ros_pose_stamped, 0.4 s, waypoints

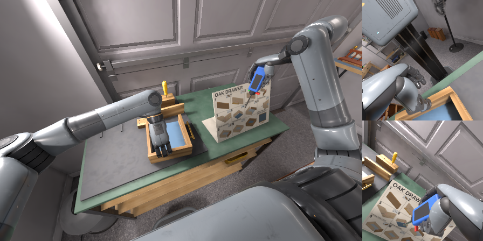R 463 -489 350, -2 -1 -100, 100 -1 -2, 35, tips 2 22 121, 25 68 124, 6 78 124, -15 69 121. L 403 -22 145, 0 -1 -100, 100 4 0, 38, tips 17 -20 123, 26 -74 125, 6 -74 125, -15 -74 121. Base. Camera 123 -23 634, 62 -22 -75, -33 -94 0
right_pose: {position: {x: 0.4629, y: -0.4895, z: 0.3495}, orientation: {x: -0.711, y: -0.703, z: 0.012, w: 0.004}}
right_gripper: {position: 0.0345}
right_thumb: {thumb_x: 0.0019, thumb_y: 0.0218, thumb_z: 0.1211}
right_index: {index_x: 0.0254, index_y: 0.0676, index_z: 0.1237}
right_middle: {middle_x: 0.0056, middle_y: 0.0781, middle_z: 0.1242}
right_ring: {ring_x: -0.0145, ring_y: 0.0685, ring_z: 0.1207}
left_pose: {position: {x: 0.4028, y: -0.0223, z: 0.1449}, orientation: {x: 0.692, y: 0.722, z: -0.002, w: 0.004}}
left_gripper: {position: 0.0376}
left_thumb: {thumb_x: 0.0168, thumb_y: -0.0200, thumb_z: 0.1233}
left_index: {index_x: 0.0260, index_y: -0.0740, index_z: 0.1249}
left_middle: {middle_x: 0.0056, middle_y: -0.0742, middle_z: 0.1248}
left_ring: {ring_x: -0.0150, ring_y: -0.0742, ring_z: 0.1213}
base: {forward: 0.0000, left: 0.0000, turn_left: 0.000}

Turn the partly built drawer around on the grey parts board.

right_pose: {position: {x: 0.4626, y: -0.4933, z: 0.3488}, orientation: {x: -0.711, y: -0.703, z: 0.008, w: 0.005}}
right_gripper: {position: 0.0193}
right_thumb: {thumb_x: 0.0168, thumb_y: 0.0670, thumb_z: 0.1028}
right_index: {index_x: 0.0230, index_y: 0.0437, index_z: 0.1146}
right_middle: {middle_x: 0.0056, middle_y: 0.0627, middle_z: 0.1201}
right_ring: {ring_x: -0.0136, ring_y: 0.0619, ring_z: 0.1188}
left_pose: {position: {x: 0.4033, y: -0.0249, z: 0.1443}, orientation: {x: 0.692, y: 0.722, z: -0.001, w: 0.003}}
left_thumb: {thumb_x: 0.0169, thumb_y: -0.0199, thumb_z: 0.1233}
left_index: {index_x: 0.0257, index_y: -0.0736, index_z: 0.1241}
left_middle: {middle_x: 0.0056, middle_y: -0.0744, middle_z: 0.1240}
left_ring: {ring_x: -0.0147, ring_y: -0.0742, ring_z: 0.1212}
base: {forward: 0.0006, left: 0.0000, turn_left: -0.128}
